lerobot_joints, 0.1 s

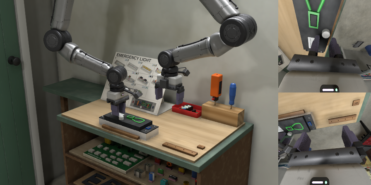R joints -3 52 -81 121 5 -70 88, 69 -219 202, 0 -1 -100, -9 -100 1, 94. L joints -12 17 -74 90 -7 -70 -18, 33 25 104, 0 0 -100, -100 10 0, 31. Torso joints 738. Base. Camera -1215 -943 737, 78 53 -33, 56 -83 -1
{"right_j1.pos": -3.2, "right_j2.pos": 51.7, "right_j3.pos": -80.9, "right_j4.pos": 120.9, "right_j5.pos": 4.5, "right_j6.pos": -69.7, "right_j7.pos": 87.8, "right_grip.pos": 100, "left_j1.pos": -11.9, "left_j2.pos": 17.2, "left_j3.pos": -74.5, "left_j4.pos": 89.9, "left_j5.pos": -7.4, "left_j6.pos": -70.3, "left_j7.pos": -18.1, "left_grip.pos": 33, "t1.pos": 737.7, "forward.pos": 0.0, "left.pos": 0.0, "turn_left.pos": 0.0}

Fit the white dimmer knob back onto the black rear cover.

{"right_j1.pos": -3.2, "right_j2.pos": 51.6, "right_j3.pos": -80.9, "right_j4.pos": 120.9, "right_j5.pos": 4.5, "right_j6.pos": -69.7, "right_j7.pos": 87.8, "right_grip.pos": 100, "left_j1.pos": -12.7, "left_j2.pos": 22.8, "left_j3.pos": -73.7, "left_j4.pos": 98.5, "left_j5.pos": -6.4, "left_j6.pos": -73.4, "left_j7.pos": -18.8, "left_grip.pos": 75, "t1.pos": 737.7, "forward.pos": 0.0, "left.pos": 0.0, "turn_left.pos": 0.0}
